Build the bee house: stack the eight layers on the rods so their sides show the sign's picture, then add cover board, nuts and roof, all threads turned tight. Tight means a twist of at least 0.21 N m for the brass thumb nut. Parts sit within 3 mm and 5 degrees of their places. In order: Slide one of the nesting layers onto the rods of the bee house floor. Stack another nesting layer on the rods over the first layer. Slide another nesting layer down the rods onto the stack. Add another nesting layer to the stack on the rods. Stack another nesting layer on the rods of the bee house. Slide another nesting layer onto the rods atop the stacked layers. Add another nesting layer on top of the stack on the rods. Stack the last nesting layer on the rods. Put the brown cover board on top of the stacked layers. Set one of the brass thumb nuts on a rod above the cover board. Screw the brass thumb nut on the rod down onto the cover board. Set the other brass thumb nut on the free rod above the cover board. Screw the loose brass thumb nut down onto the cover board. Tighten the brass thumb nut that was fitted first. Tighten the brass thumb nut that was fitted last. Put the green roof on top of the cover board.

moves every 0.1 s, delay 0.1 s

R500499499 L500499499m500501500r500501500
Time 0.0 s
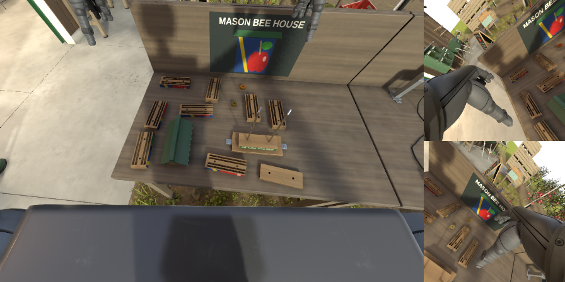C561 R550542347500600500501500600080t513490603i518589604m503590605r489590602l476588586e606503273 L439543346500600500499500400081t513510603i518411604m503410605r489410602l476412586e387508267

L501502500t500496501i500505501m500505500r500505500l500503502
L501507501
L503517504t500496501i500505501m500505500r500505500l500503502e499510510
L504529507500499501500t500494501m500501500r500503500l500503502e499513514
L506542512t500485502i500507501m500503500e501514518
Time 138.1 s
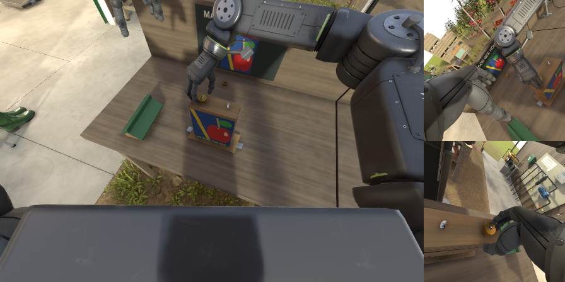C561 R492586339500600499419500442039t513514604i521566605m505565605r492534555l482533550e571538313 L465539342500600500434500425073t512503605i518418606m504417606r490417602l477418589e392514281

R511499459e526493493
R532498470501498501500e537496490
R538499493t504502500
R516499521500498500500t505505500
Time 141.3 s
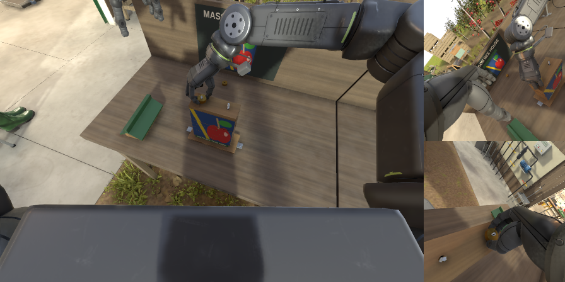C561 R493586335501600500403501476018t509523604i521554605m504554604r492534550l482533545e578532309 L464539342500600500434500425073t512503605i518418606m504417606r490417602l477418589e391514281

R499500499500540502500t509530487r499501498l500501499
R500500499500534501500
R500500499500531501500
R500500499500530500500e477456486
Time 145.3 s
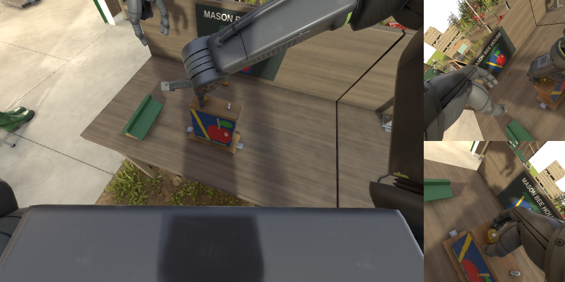C561 R493586335500600500494500600042t514510604i520565605m505565605r492534551l482533546e562508305 L467548348500600500440500420047t512490605i520431606m505430605r491466556l482468551e394516285

R519471501500493500500i500499500l501499503 L518561534501487500500t501492499i500503499m500502499r500500499l500499499e523512530
R536469503500487500500t499503500i500498500r500500502 L518563535501487500500t500499500i500501500m500502500r500499500e526515532
R552469505500481500500r500500502l500500501 L519563535501486500500t500494500i500504500m500503500l500500499e530517533
R564471507500477500500 L519563535501486500500t500503500i500499500m500500501r500500501e532520533
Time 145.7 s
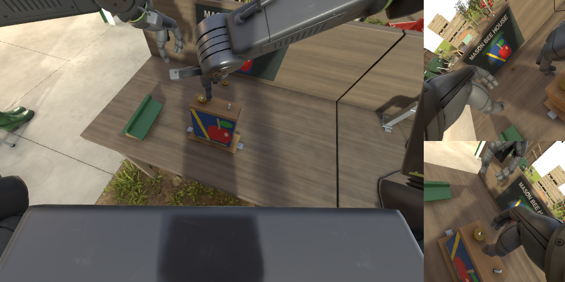C562 R499578336500600500485500599041t513512604i520566605m505566605r492534554l482532549e570505301 L472569360500600499453499412037t513484604i520435605m505434605r492466555l482467550e400519293

R569473507500474501500 L519564536501486500500t500503500e535524533
R570473507500473501500r500500501 L518563536501486500500i500498500m500499500e537528532
R569474507500473500500 L517564536501486500500e540531531
R564475506501475500500 L517564535501486500500l500500501
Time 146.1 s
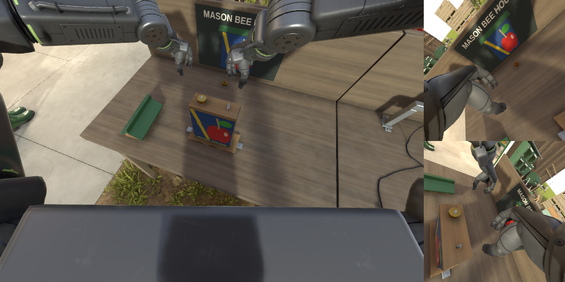C562 R517570338500600499463500593040t513513604i520566605m505566605r492534555l482533550e594508290 L477586370500600499465499406039t513486604i520434605m505434605r492466556l482467550e410525303

R556478506501478500500 L517563536501486500500
R543483504501483500500 L517563536501486500500
R530488503500488500500 L516563535502486500500
R517493501500493499500 L515558532502487500500e550543515
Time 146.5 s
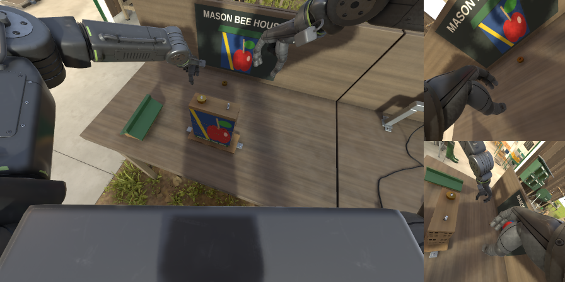C562 R536563340499600500440499580040t513513604i520566605m505566605r492534556l482533550e610516278 L483608382500600499480499402040t513487604i520434605m505434605r492466556l482467550e423536311

L513551528502489500500
L510538521501491500500
L507526515
L503515508501496500500
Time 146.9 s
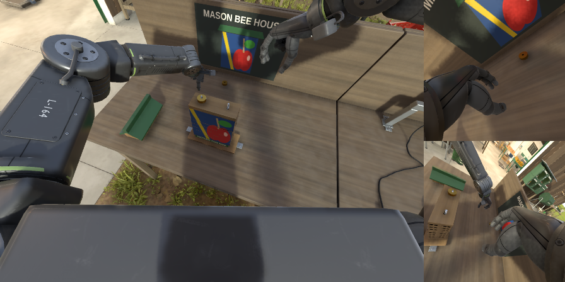C562 R539561341500600500437500578040t513513604i520566605m505566605r492534556l482533550e613518276 L487623391500600499492499400040t513487604i520434605m505434605r492466556l482467550e437548315

hold
hold
hold
hold
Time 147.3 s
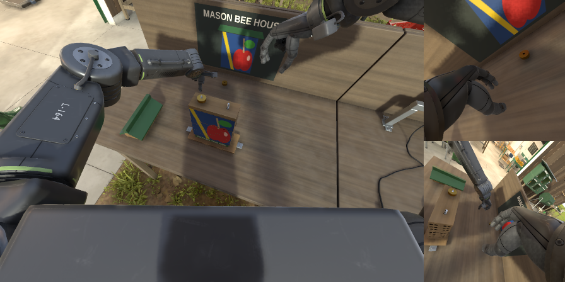C562 R539561341500600500437500578040t513513604i520566605m505566605r492534556l482533550e613518276 L487625393500600500494500400040t513487604i520434605m505434605r492466556l482467550e441552316

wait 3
R498499499 L497499499
R497499499
hold
hold
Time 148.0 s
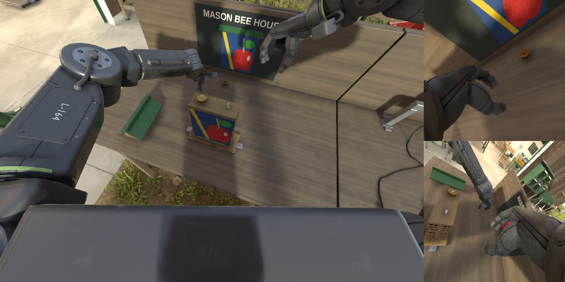C562 R539561341500600500437500578040t513513604i520566605m505566605r492534556l482533550e613518276 L487625393500600500494500400040t513487604i520434605m505434605r492466556l482467550e441552316

hold
hold
B501502497
B505511485
B511523468
